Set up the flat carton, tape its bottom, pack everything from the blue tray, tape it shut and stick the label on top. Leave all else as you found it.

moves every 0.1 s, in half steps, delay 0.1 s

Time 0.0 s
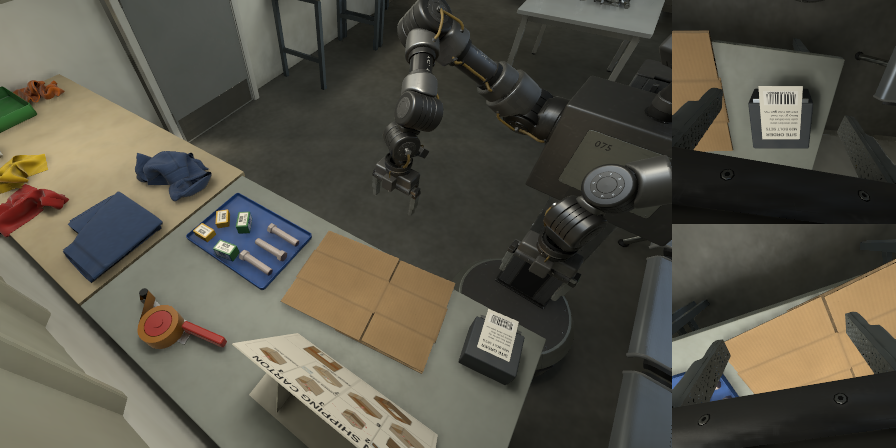C551 R533687414500600500573500432110e550590468 L602684345500600500574500432110e659581334

hold
R500496500 L500496500
R500486500e500488500 L500486500e500488500
R500474500e500474500 L500474500e500474500
R502462500e500462500 L502462500e500462500
R502452500e502456500 L502454500e502456500
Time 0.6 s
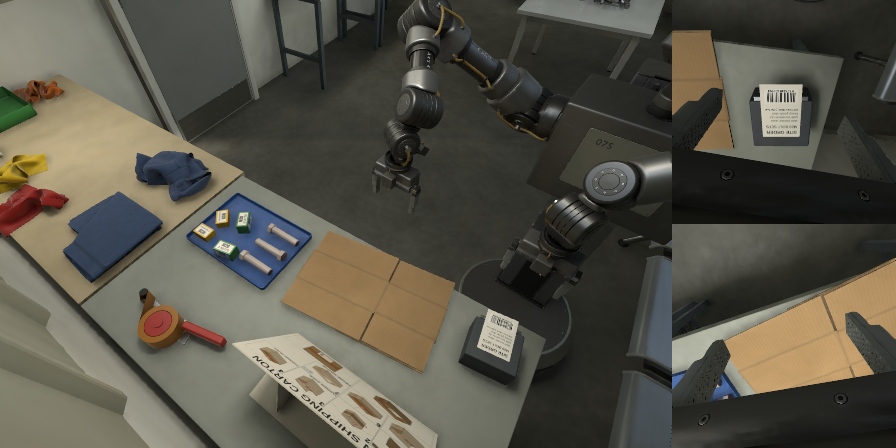C551 R533683414500600500573500432110e550585468 L602680345500600500573500432110e659576334

R502444500e504450500 L500444500e504450500
R500448500e502452500 L500448500e502452500
R500456500e500456500 L502456500e500456500
R500460500e500458500 L500460500e500458500
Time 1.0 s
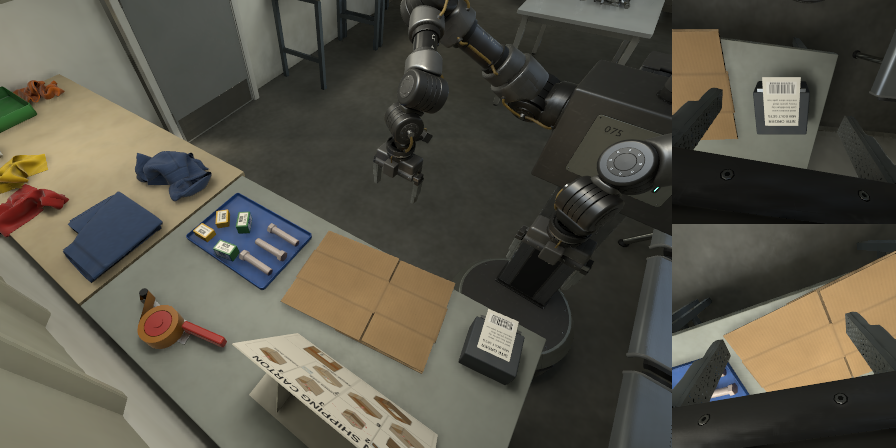C551 R533674414500600500573500432110e551577469 L602670345500600500573500432110e659568334

R500458500e500458500 L500458500e500458500
R500456500e500456500 L500456500e500456500
R500454500e500456500 L502456500e500456500
R500456500e500456498 L500456498e500456500
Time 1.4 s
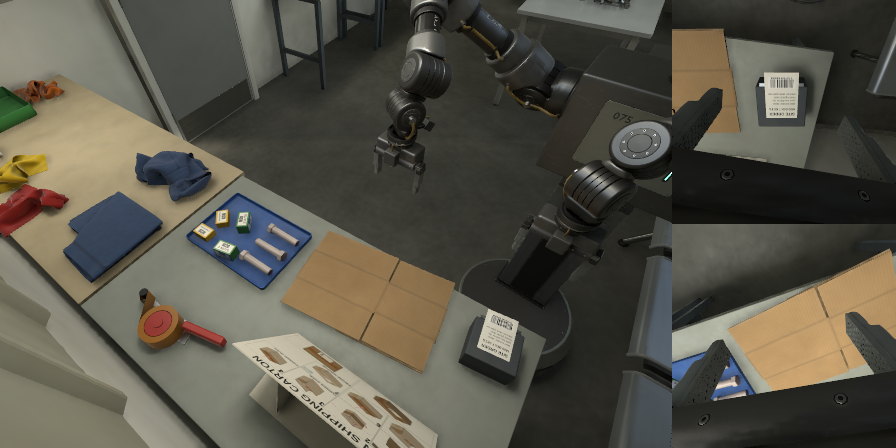C551 R533665414500600500573500432110e551569469 L602662346500600500573500432110e659559335

R500458498e500458500 L500458500e500458500
R500460498e498460500 L500460500e500460500
R500460500e500460500 L500460500e500458500
R500458500e500458500 L500458500e500458500
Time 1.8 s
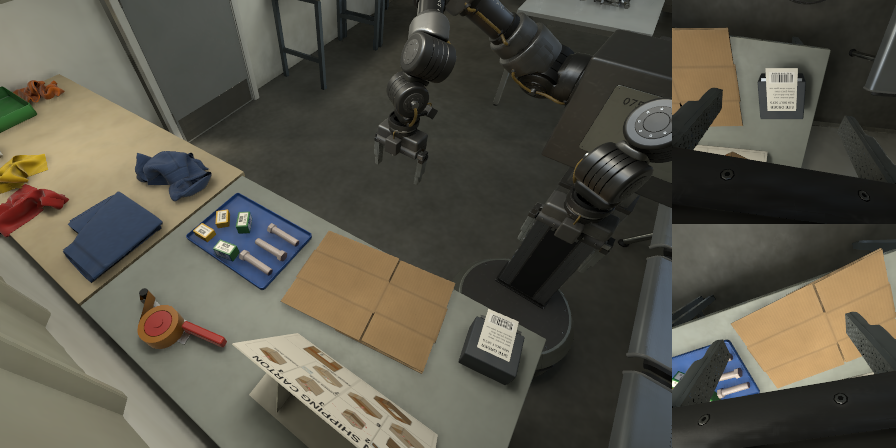C551 R533656414500600500573500432110e550560468 L602653346500600500573500432110e659550335

R502458500e500458500 L502458500e500458500
R502460500e498460500 L502462500e498460498
R502470500e494464497 L500470500e494464497
R500484500e496478498 L500484500e494478497
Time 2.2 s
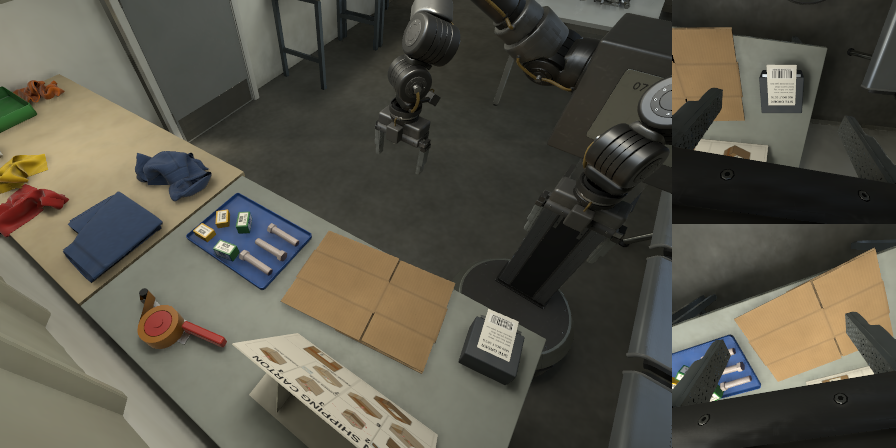C551 R533648414500600500573500432110e550551468 L602644345500600500573500432110e659542334

hold
hold
hold
hold
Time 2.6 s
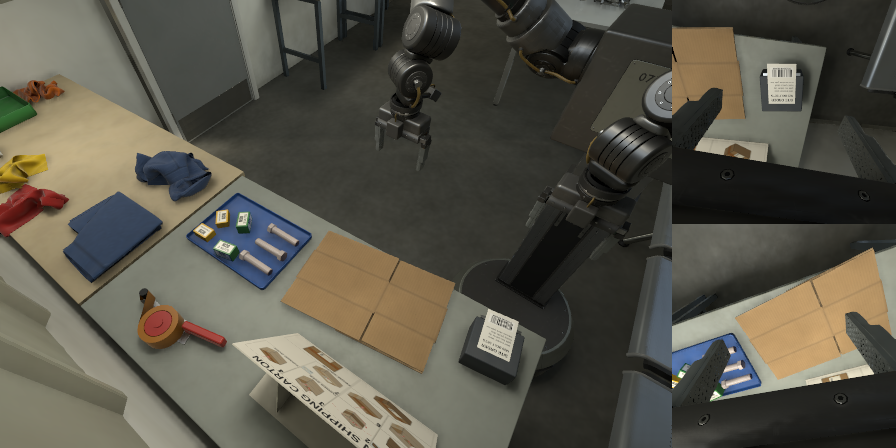C551 R533646414500600500573500432110e550548468 L602643345500600500573500432110e659539334

hold
R481502546487500507493 L503508488500484502496
R460506590474500513487 L507518477497468506491
R459510602470500515500 L506520479497466506500
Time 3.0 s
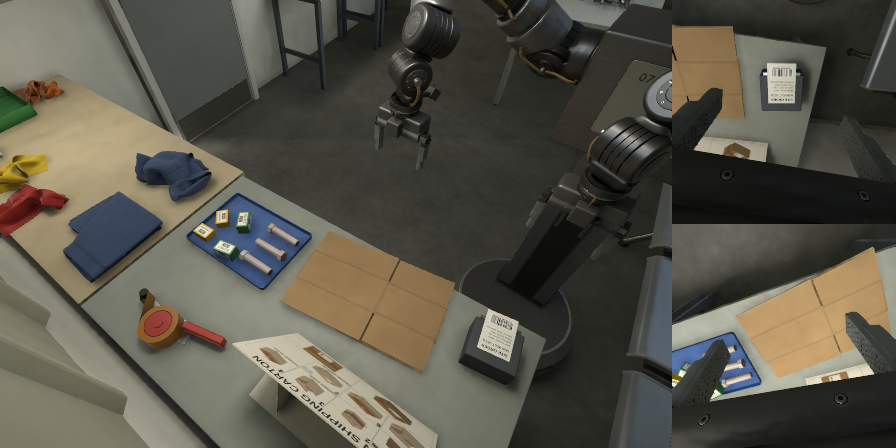C551 R531646417498600497573500432110e550550473 L602643344500600500576500435110e659539333

R464510589474498513500 L505514488497470506500
R470508573481498512493e523614623 L506512485498474504496
R478508554485498508500e520612595 L504512478500478504500
R484510538487498507500e521584567 L504512480500484504500e502510480
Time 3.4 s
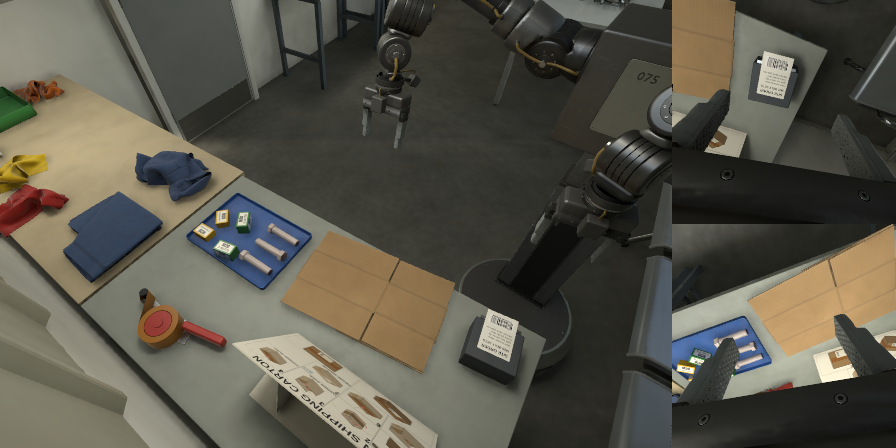C551 R523648436490597478574493433090e554570506 L603647341496600498588502453097e660541328

R487512531489498507500e525544547 L503508488500488502500e500512478
R489512531489498507500e532514540 L503506490500488502500e500514478
R490512533489496507500e541484535 L503506492500486502500
R490512535489496507500e545466531 L505508492500486502500
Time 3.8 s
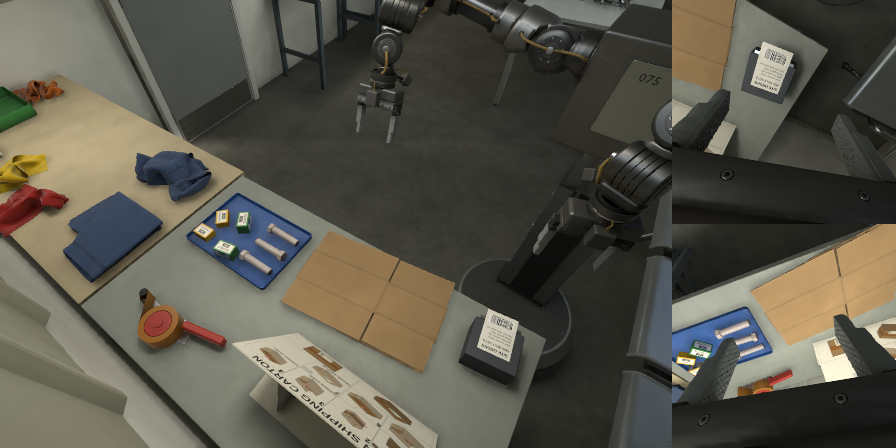C551 R520650443486594469576490435090e559582518 L604649338494600497593504463097e660544324

R490520537485494506493e551454530 L505508488500484504495
R487536545479490510500e555454528 L504512482499480506500
R484548553472486513487e552460526 L504514480499474506492
R489564547468480519500e534492522 L506518479501468506500
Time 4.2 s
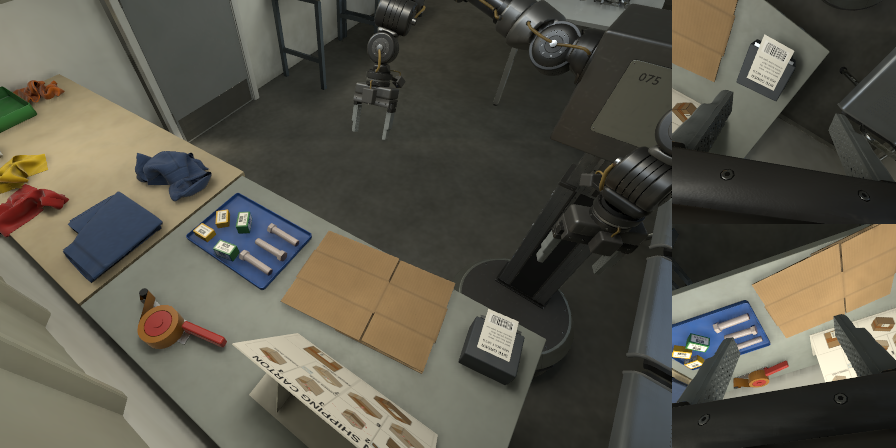C551 R517655450483589458579487441085e569574524 L605651335492600496597507475092e661545321

R497586532465470524493e508536519 L507520475501464506495
R508604501467462527500 L507524471501462508500
R520610468471458529493 L505524470501460508496
R529604437478458532500 L505524470501460508500
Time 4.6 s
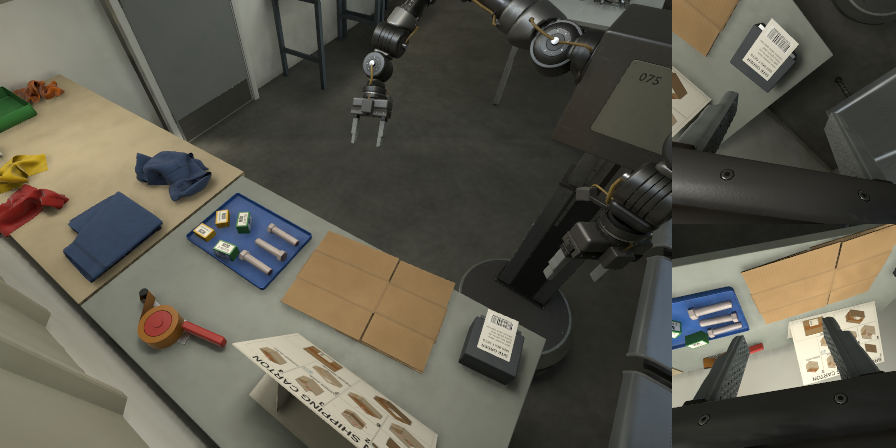C551 R516672457482574435591488461070e571579527 L606655330488599494599512499083e662549316

R533590417484460533494 L507524471503460510495
R541578404490460533500 L509524469503460510500
R543568398492462533493 L509522469503460510496
R548558390497462532500 L509522471503460510500
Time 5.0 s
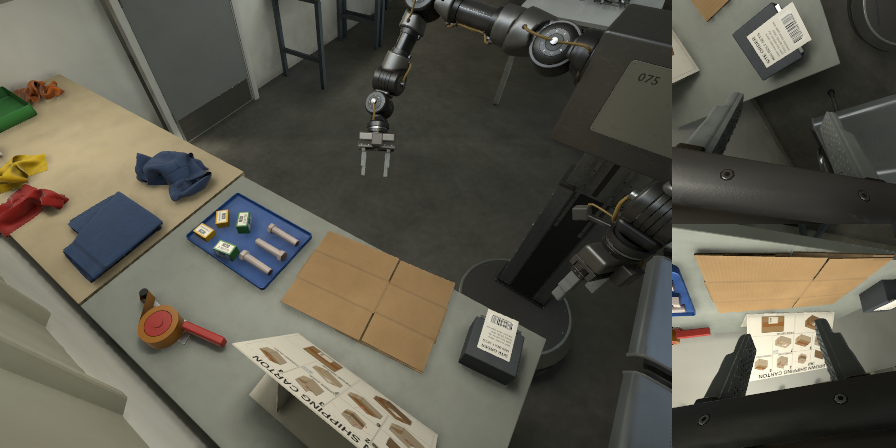C551 R523691442489562422599506490057e560596522 L608660325484598492594518528074e664553309

R546550388501464532493 L507522471505460511496
R548542387503466532500 L507524471505460511500
R551536385503466532494 L507524471505462511495
R555528385504466535500 L509524471507462511500e516532465
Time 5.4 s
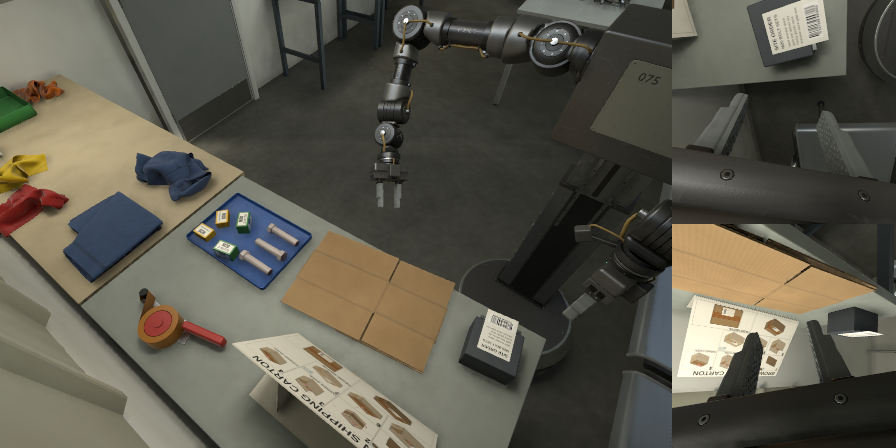C551 R533702419496559419594529516043e553612513 L609665319479597489581523555066e666558303

R555524383508464537493 L509522471507460511496e521546454
R557516383512464538500 L509524471507460511500e521548454
R559512386514464538493 L507524471507462511495e518542464
R560506388516462540500e466544406 L507524471507462513500e519530472
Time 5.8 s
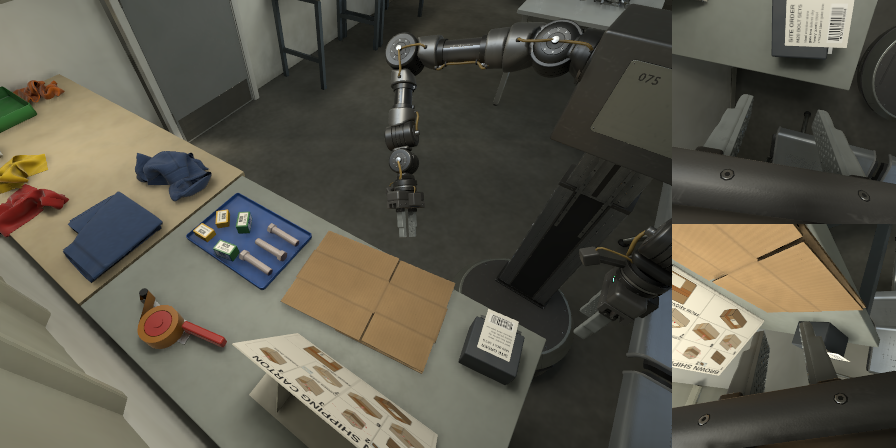C551 R545707395501562421577550540030e547626500 L611669313475596487560526576057e670566295

R562502388517460544494e466540390 L507522471507462513496
R562496392519456546500e467530378 L509522471509462513500
R563492396523454547495e470520364 L507522473509462513496
R561486404525454547500e474506352 L509524471511462513500
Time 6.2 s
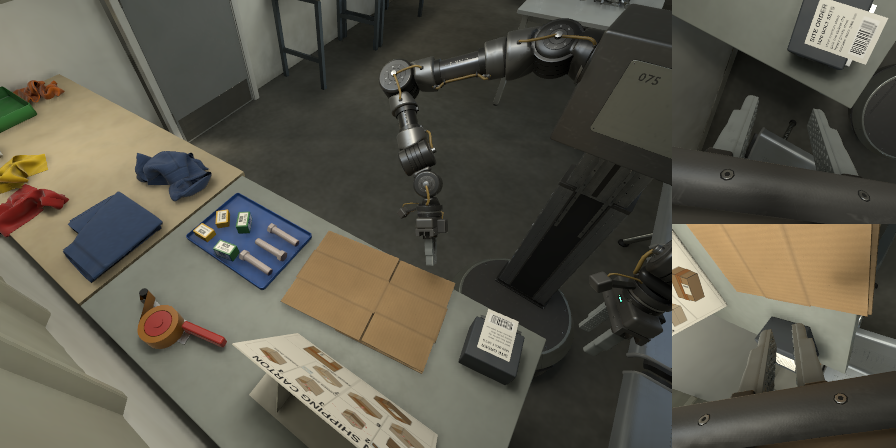C551 R558708372502571429544563564017e541634478 L613674307471594485535525590048e674572290

R551482417525454547497e480488351 L507522471511462513495
R544480430525454547500e488472348 L509524471511462513500
R536474442525452547500 L507522473511462513496
R529470453527452547500 L509522473511462513500
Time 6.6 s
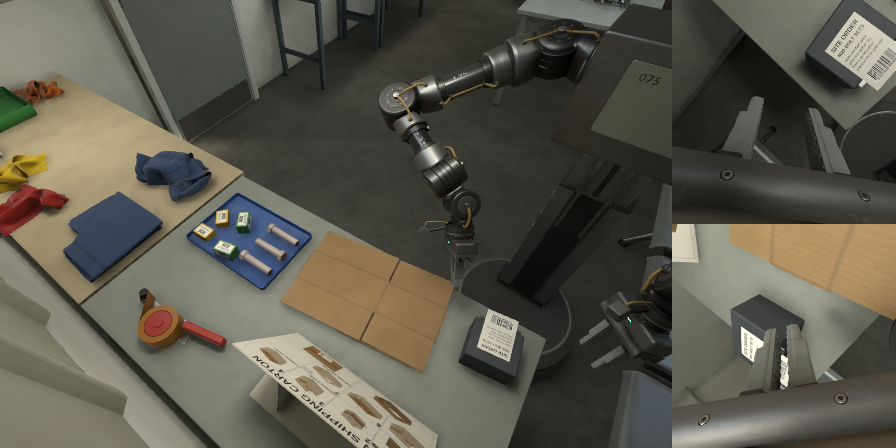C551 R569705355497581442497558582008e537633447 L614679300466593483506520598039e679578285

R520466460527454547500 L507522473511464513495
R514462465527454547500 L507522471511464513500
R509460473529454547492 L507522469512464515496
R509456477529452545500e536414387 L509522473512464515500
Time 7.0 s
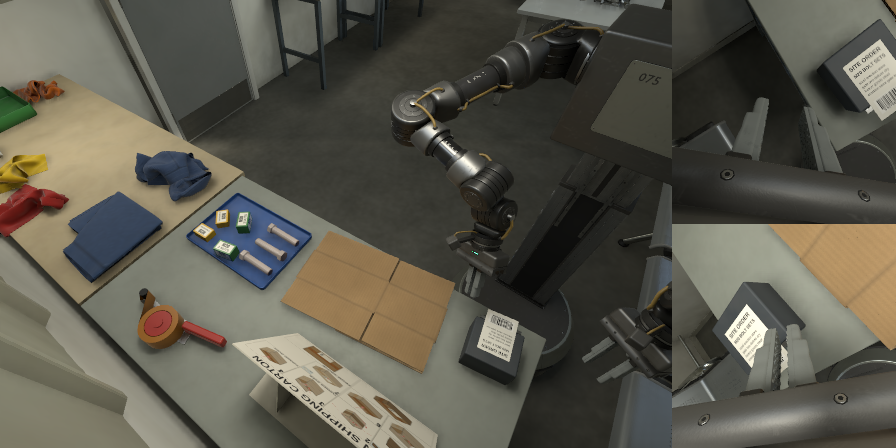C551 R574698346486588454452534581008e541622420 L616684295462591481479512597030e684585281

R506454479527452545500e546388390 L509524473512464515500
R502464484520466534500e543404416 L506516479509472511500
R501482494510484517500
L500500500
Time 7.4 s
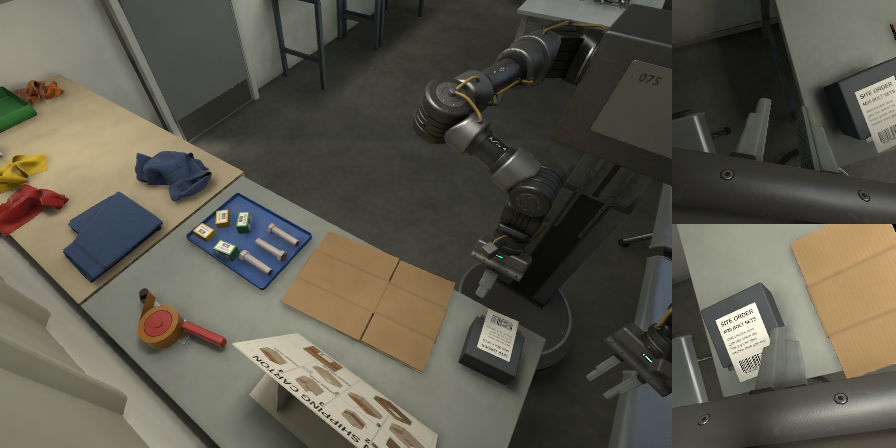C551 R575689341471588462423502564000e550603399 L618689289458588478455501589026e690591277

L498498504500500500500
hold
L500500500
hold
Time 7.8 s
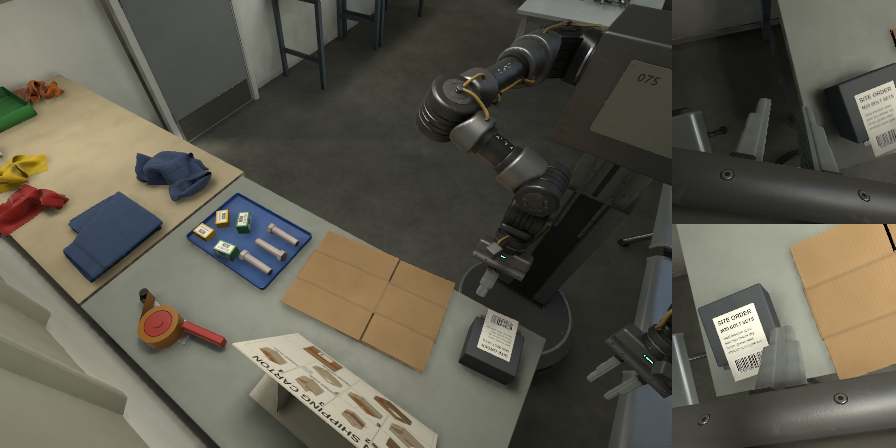C551 R575689341470588463422500562000e550602398 L617688289458588478454500589026e691591277

R504500498 L502500498
R502500498 L502500500
hold
L500500500
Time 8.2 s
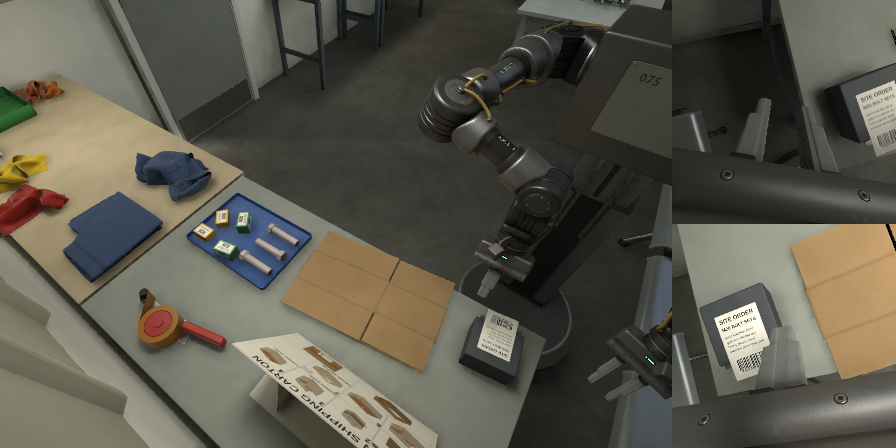C551 R575689341470588463422500563000e551602398 L618689289458588478454500589026e691592277

hold
R502500500
hold
B500500496
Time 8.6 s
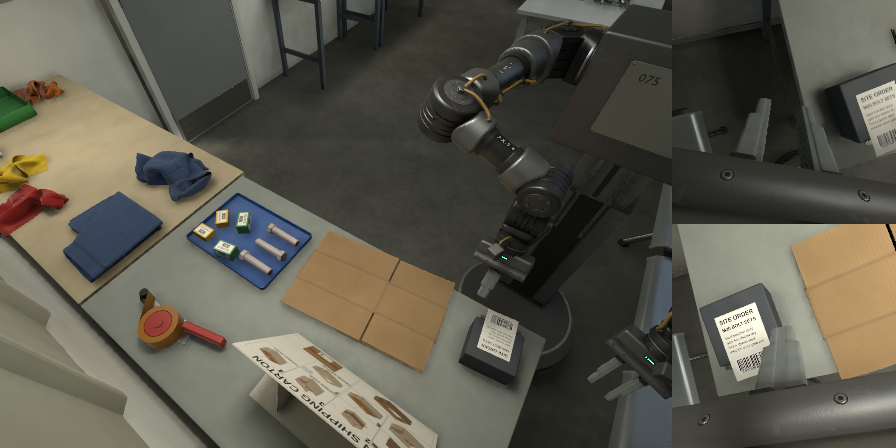C551 R575689341470588463422500563000e551602397 L618689289458588478454500589026e691592277

B500500488
B500500479
B500500472
R498500504 L498500504 B500500465
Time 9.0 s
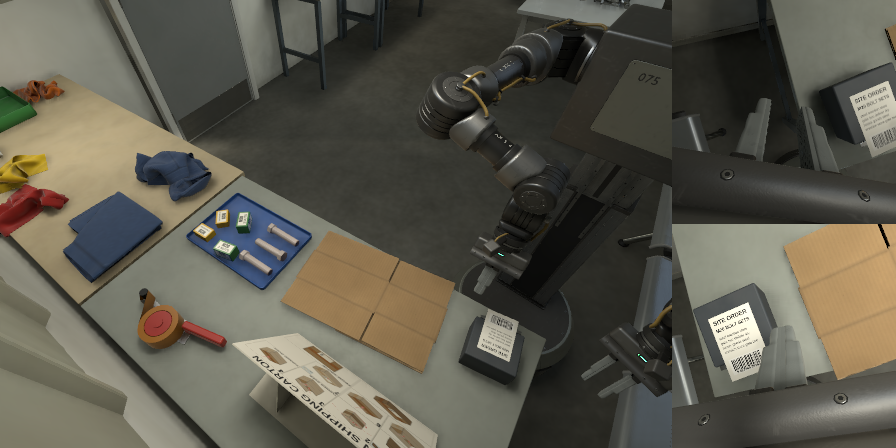C551 R573689344469588464424500565000e550602402 L614689291457588480457500590026e686592277

B500500457
L498500502 B500500450
B500500444
B500500439
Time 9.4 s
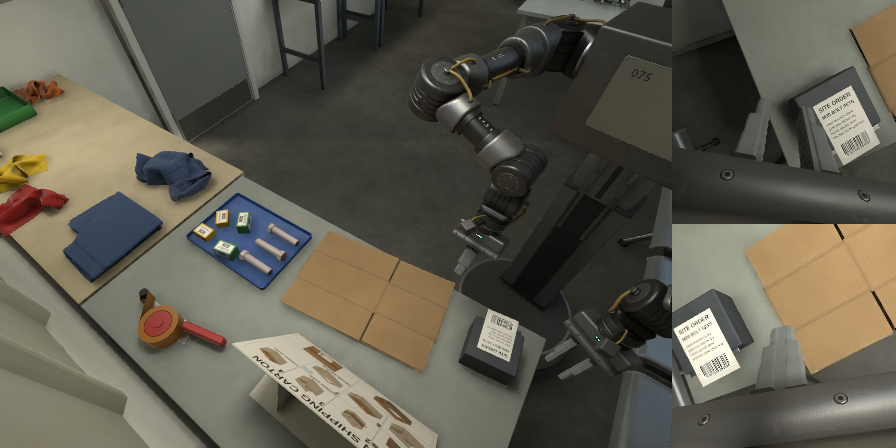C551 R564689359465588468432500574000e548602418 L598689301455588485468500595026e668592278

R500498502 L500498502500502500500 B500500432
B500500429
B500500424
R500500502 L500500502 B500500420
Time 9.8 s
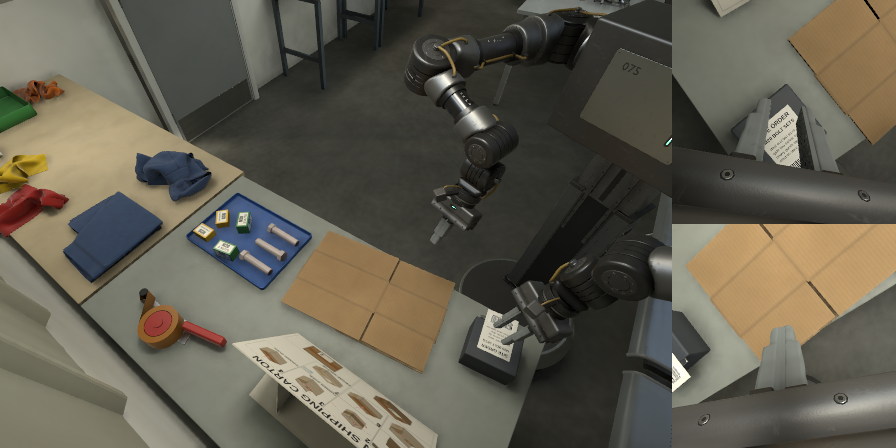C551 R554689383460588475448500585000e550602445 L576689320453588494487500599026e641592284

B500500417
B500500416
B500500413
B500500413
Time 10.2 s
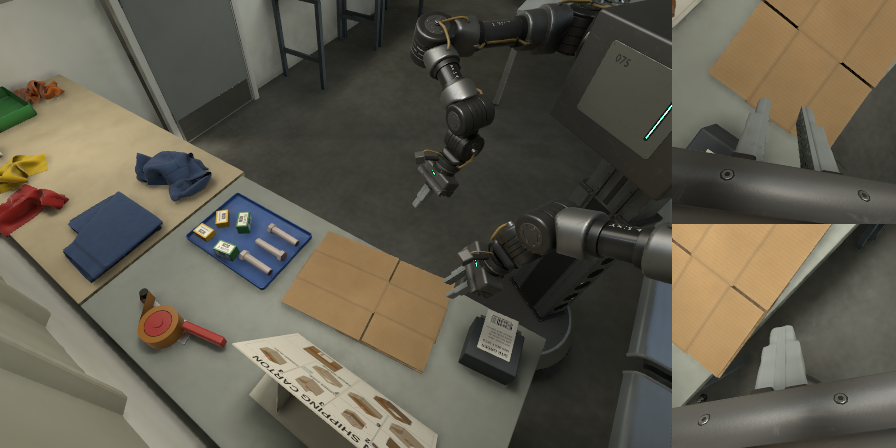C551 R548689416455588486469500595000e559602477 L555689349453588506512500599026e609592299

B500500413
B500500415
B500500417
B500500419
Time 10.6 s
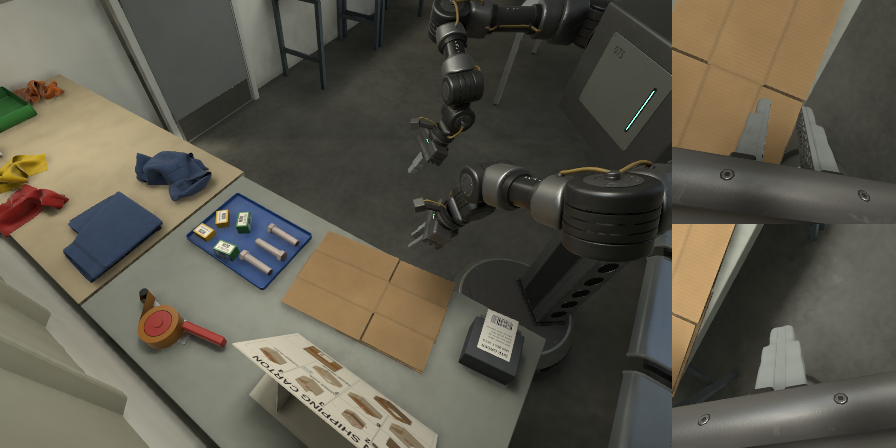C551 R551689451453588497494500600000e577602507 L540689385456588517536500593026e580592322

B500500423
B500500427
B500500432
B500500436
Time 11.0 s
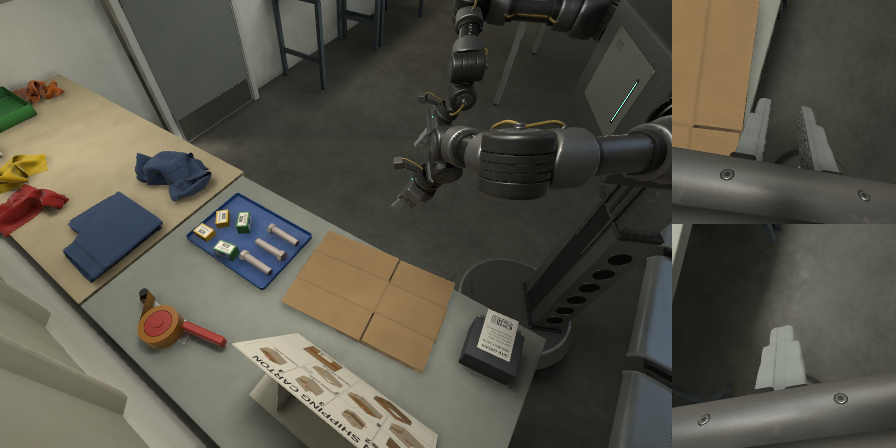C551 R561689481453588508517500599000e599602530 L536689419461588527556500583026e560592349

B500500442
L500498498 B500500449
B500500455
L500500496 B500500462
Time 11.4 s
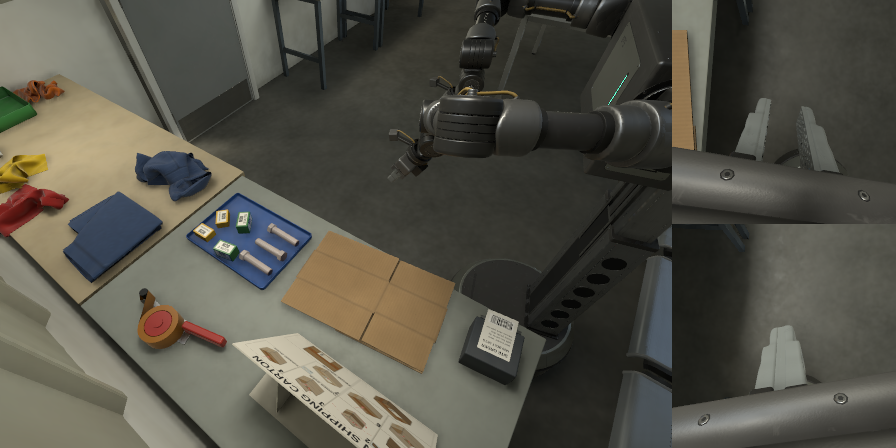C551 R575689504456588517536500593000e623602546 L538689448467588534571500570026e548592376

R498500496 B500500469
B500500477
B500500486
L498500496500498500500 B500500493
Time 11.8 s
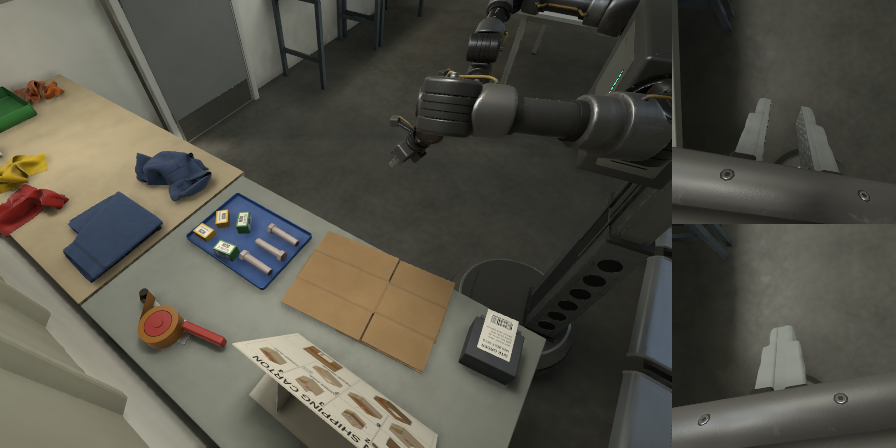C551 R581689512457588520543500590000e631602549 L540689459470588536576500565026e545592385

B503500498
B508500500
R498500500 B515500501
B522500501
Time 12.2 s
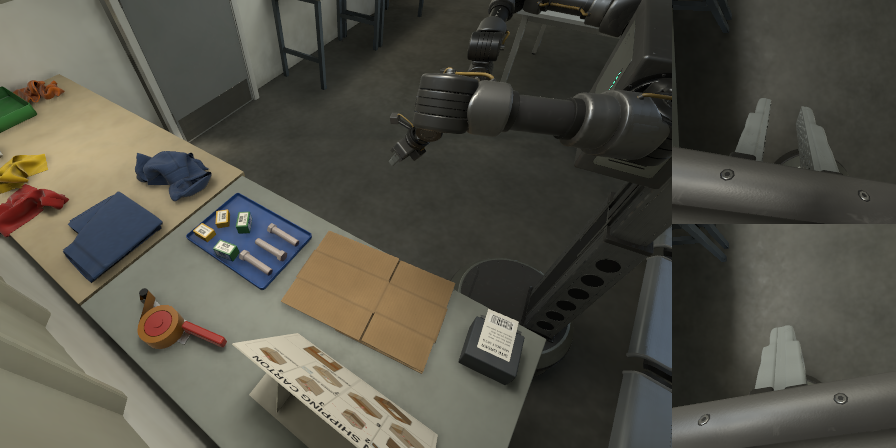C551 R581688514457588521544500590000e630602551 L539688461469588536577500564026e542592388

B529500500
B536500500
B542500500
B548500501
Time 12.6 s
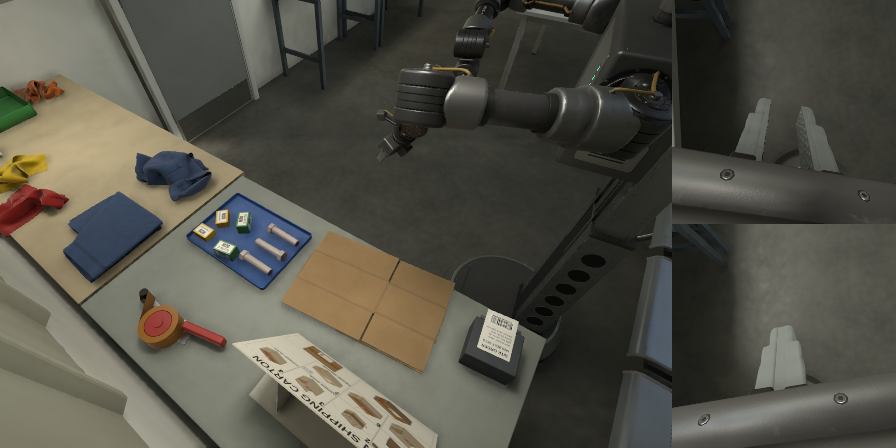C551 R571689520457588521544500590000e621602556 L530689467470588536577500564026e534592393

B553500500
B557500500
B562500500
B566500500
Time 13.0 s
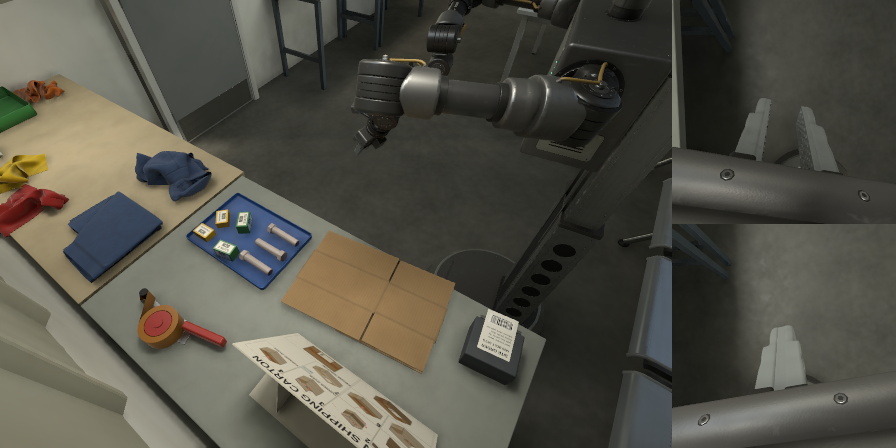C551 R553689531457588521544500590000e602602567 L511689478470588536577500564026e515592404

B567500500
B570500500
B571500500
B572500500
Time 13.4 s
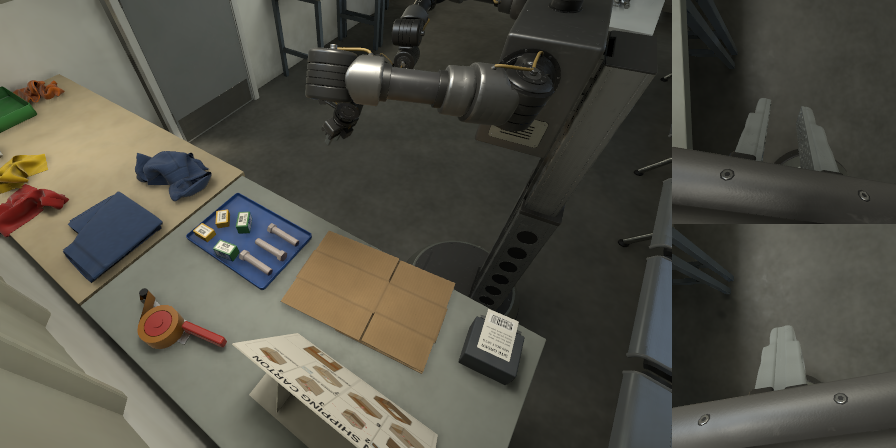C551 R528689545457588521544500590000e578602582 L486689492470588536577500564026e490592419

B574500501
B572500501
B570500500
B570500500
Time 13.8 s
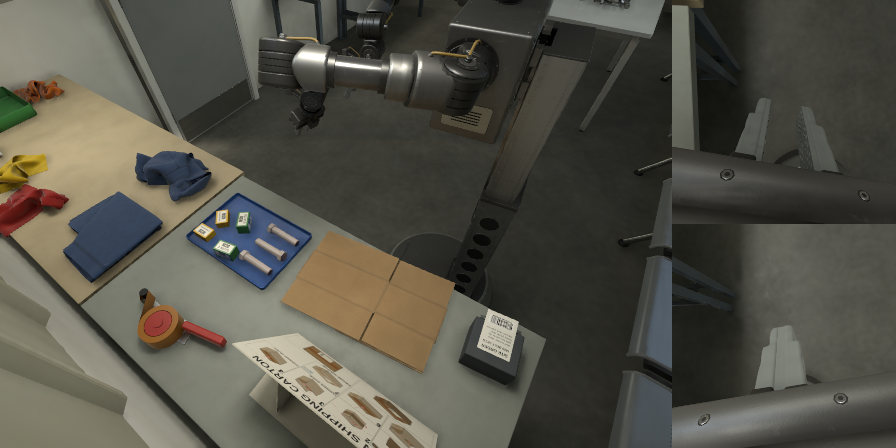C551 R501689561458588521544500590000e551602597 L459689508470588536577500564026e464592434

B566500500
B563500500
B558500500
B555500500
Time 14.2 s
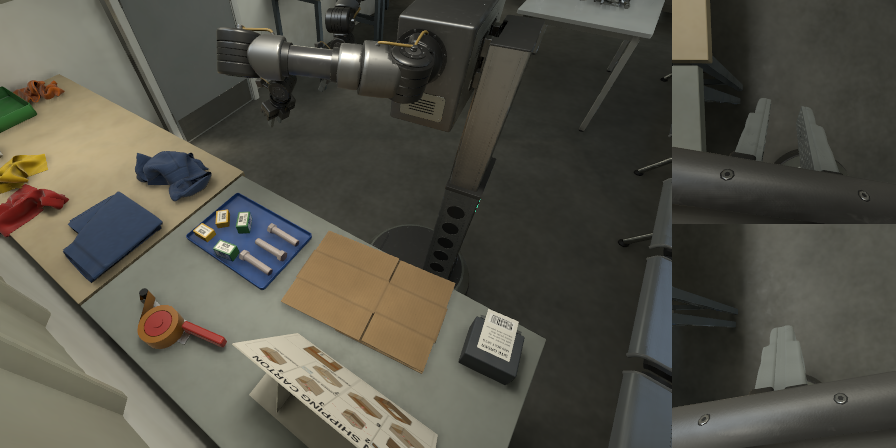C551 R477689575458588521544500590000e527602611 L435689522470588536577500564026e440592448

B550500500
B544500500
B537500500
B532500500
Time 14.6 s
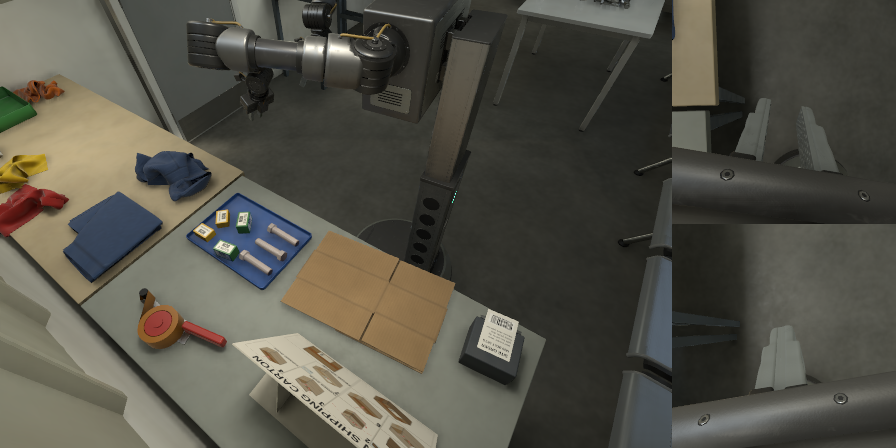C551 R458689586458588521544500590000e508602622 L416689533470588536577500564026e421592459

B526500500
B518500500
B511500500
hold
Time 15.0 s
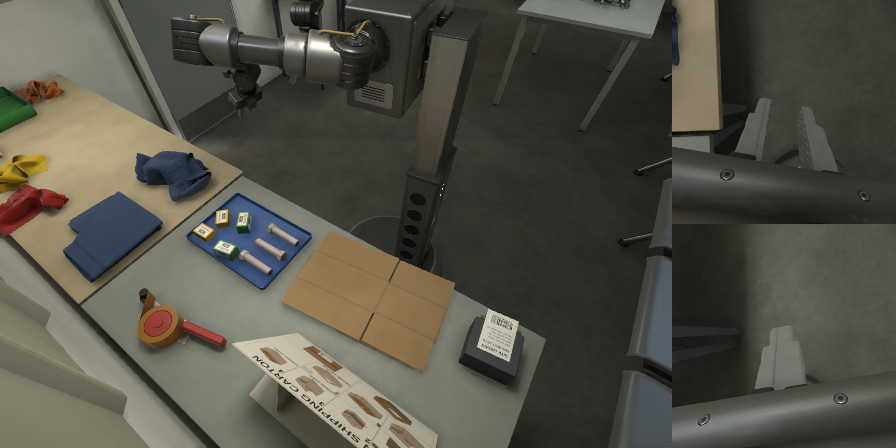C551 R448689591458588521544500590000e498602628 L407689538470588536577500564026e411592464

B501500504
B499500509
B499500517
B500500523
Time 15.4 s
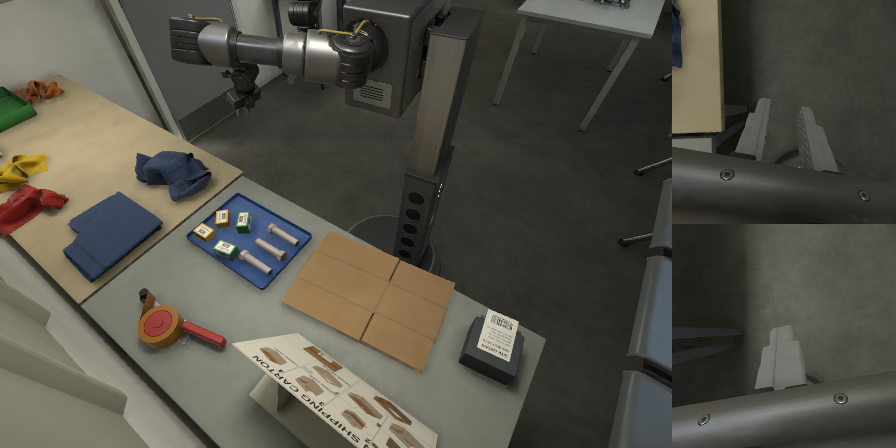C551 R447689591457588520543500590000e496602628 L406689537469588536576500565026e411592463

R496500498 B500500529
L498500498 B500500535
B500500542
B500500547
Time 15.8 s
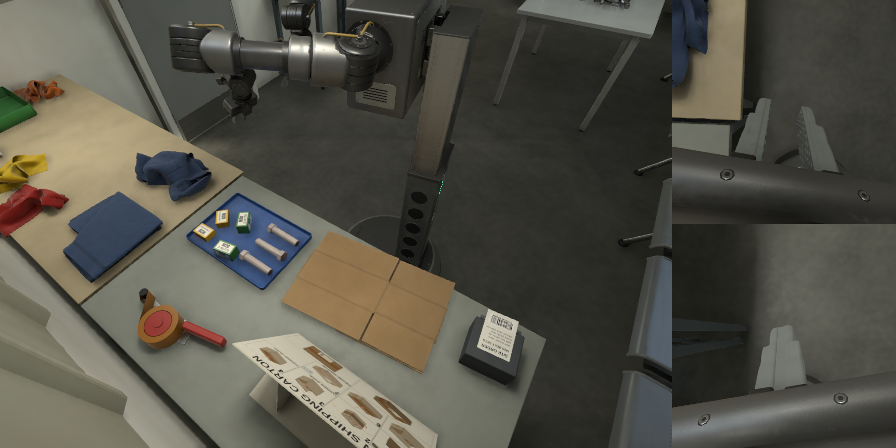C551 R439689582456588517536500593000e486602622 L403689525466588533570500571026e414592452

B500500552
R500500498 L500500498 B500500557
B500500562
R500500498 L500500498 B500500567
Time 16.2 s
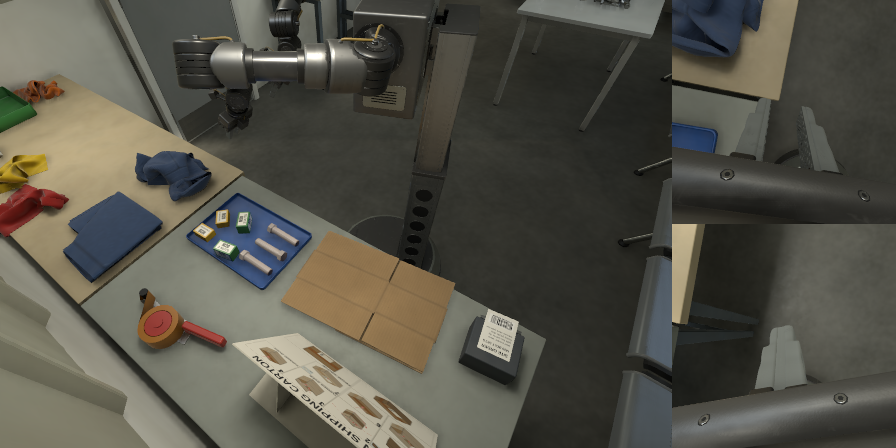C551 R429689564454588510521500598000e469602611 L401689503462588528559500581026e423592432

B500500571
B500500574
B500500578
B500500580
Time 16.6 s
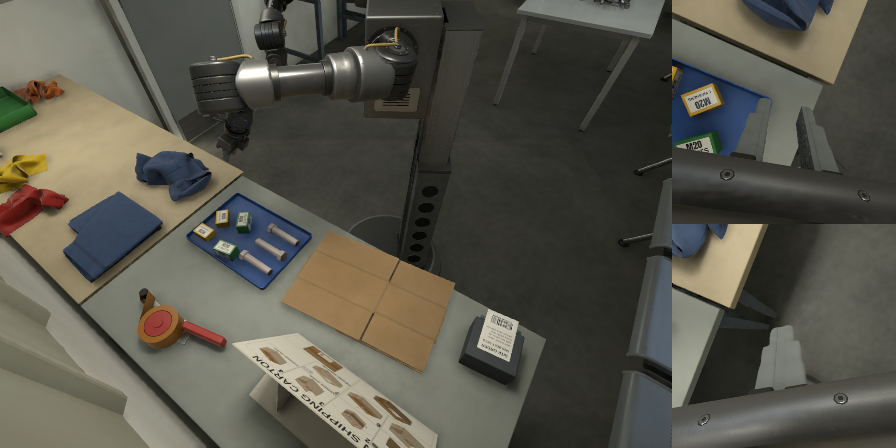C551 R419689537453588500501500600000e448602592 L404689471457588519541500591026e440592407

B500500583
L502500498 B500500585
B500500588
B500500588
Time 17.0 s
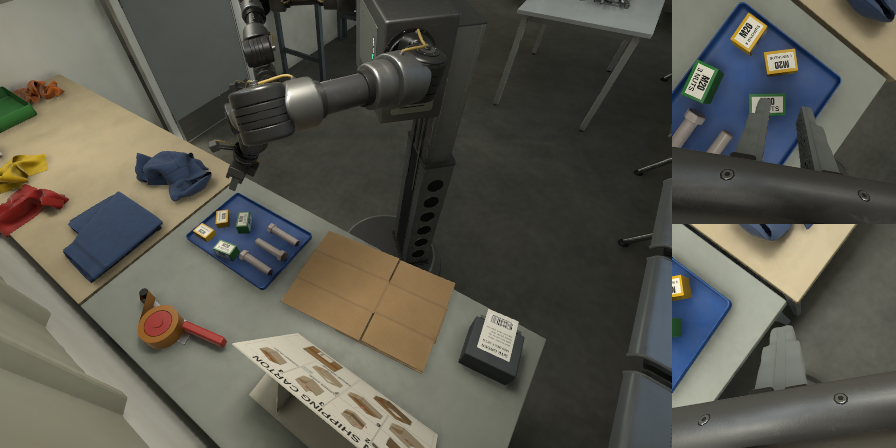C551 R414689504454588489477500597000e429602564 L416689437454588508518500598026e466592383

B500500587
B500500587
R500500500 L500498502 B500500588
B500500587
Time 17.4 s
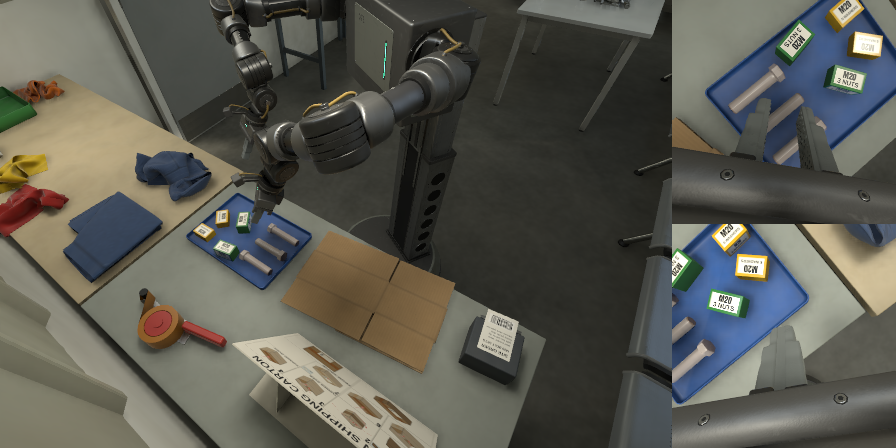C551 R418689469458588478453500588000e417602531 L437689404453588496492500600026e499592365

B500500587
R502498500 B500500584
B500500582
B500500578
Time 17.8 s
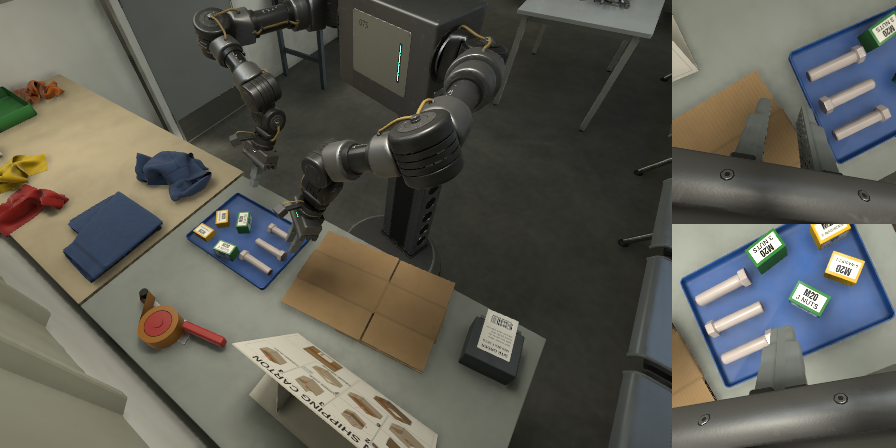C551 R430689436465588468432500573000e414602496 L465689378455588485467500595026e535592356

B500500575
B500500571
R500500502 B500500566
B500500562
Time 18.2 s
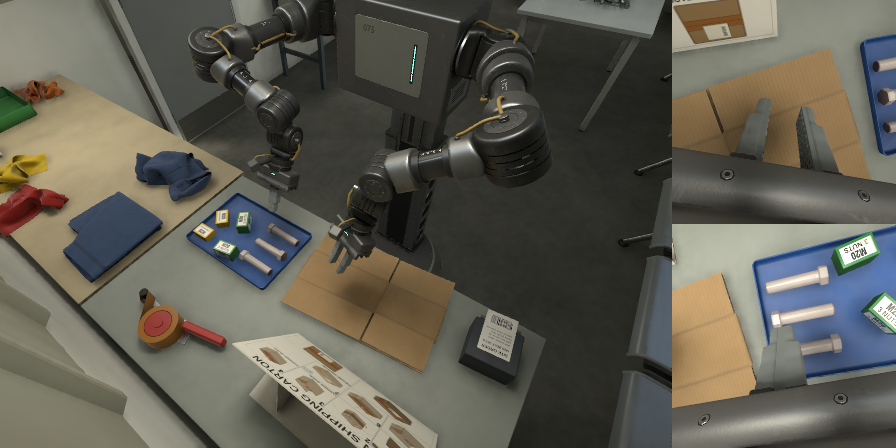C551 R448689411473588461417500556000e419602465 L494689362460588475447500585026e568592356

B500500558
B500500553
L498500502 B500500547
R498500502 B500500542
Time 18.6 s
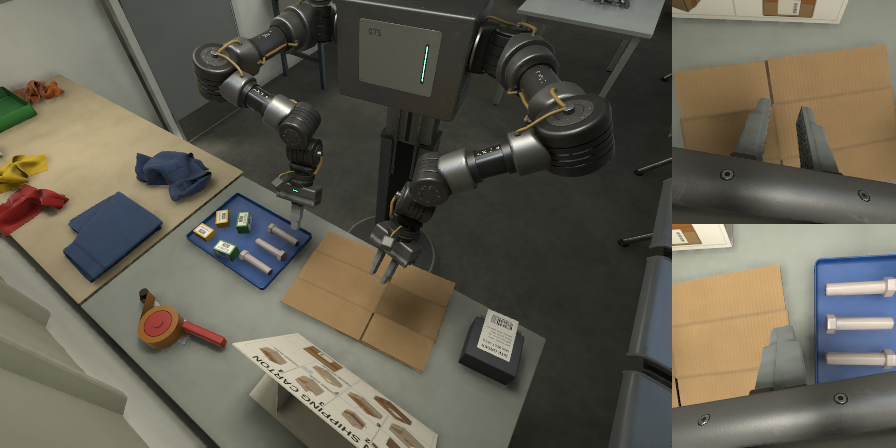C551 R465689394480588457409500542000e427602443 L519689354465588469434500575026e593592361

B500500536
B500500530
L498498502 B500500524
B500500517
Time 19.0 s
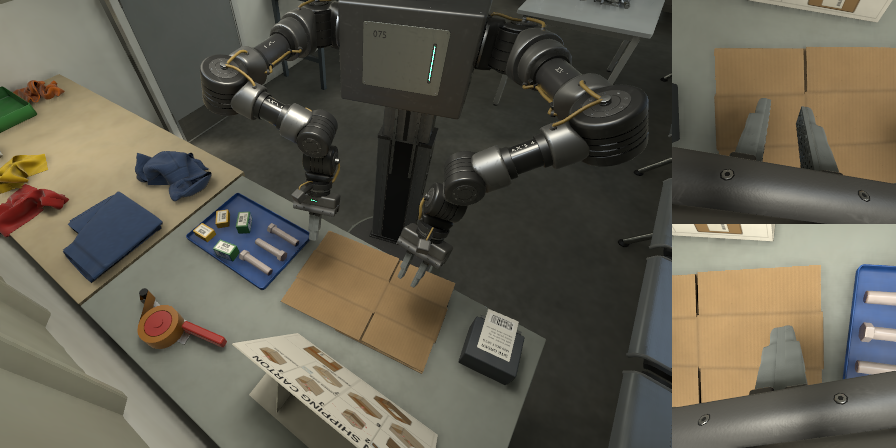C551 R477689385485588455405500531000e434602430 L535689352468588465426500567026e608592366

R498500502 L496498502 B500500511
hold
L498500500
hold
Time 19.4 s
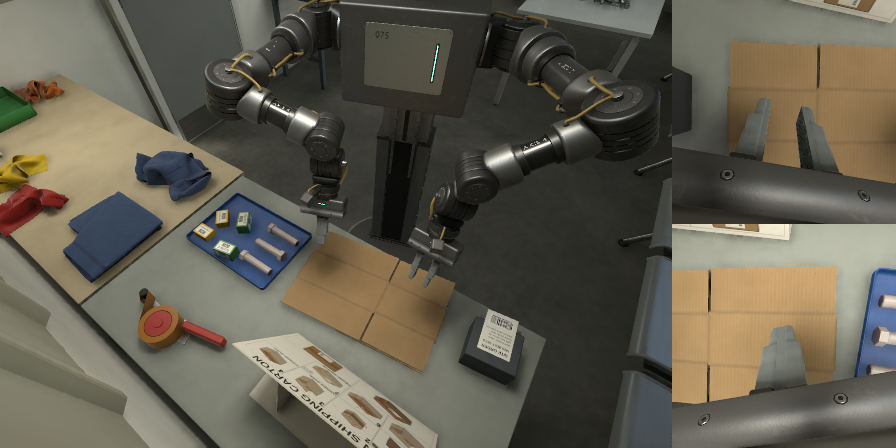C551 R481689383487588455404500528000e437602426 L540689351470588464423500564026e612592368

hold
R500498500
hold
hold
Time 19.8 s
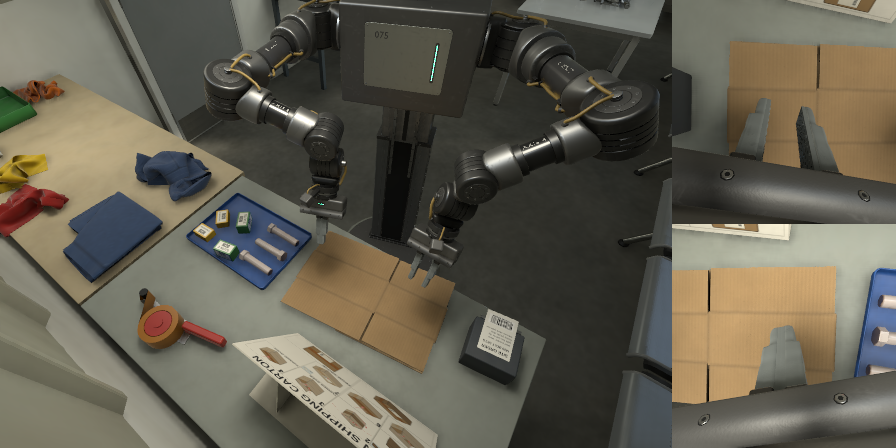C551 R481689383487588455404500528000e436602426 L540689351470588464423500564026e612592368

hold
R502448498499512488500e497438506 L490514515499486508500
R504394498498524478500e492384517 L483528526500474514500
R506364499497532474500e489368529 L482534532500468518500
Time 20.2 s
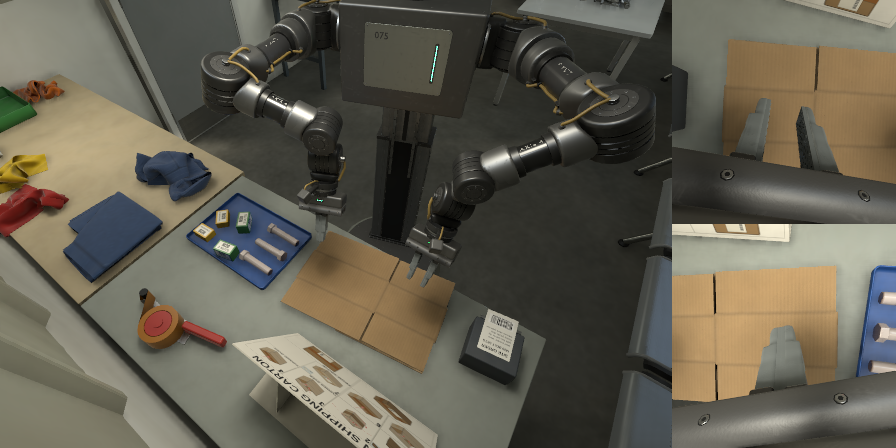C551 R481682382489588455406505533000e436598426 L539691353469587462420497559026e611593368

R508366499499532472500e482392538 L489530525498468520500
R508370497501532470500e479412542 L496532520498468520500
R507374495501532470500e481424544 L503532512500468520500
R511386491503532472500 L509532509502468520500
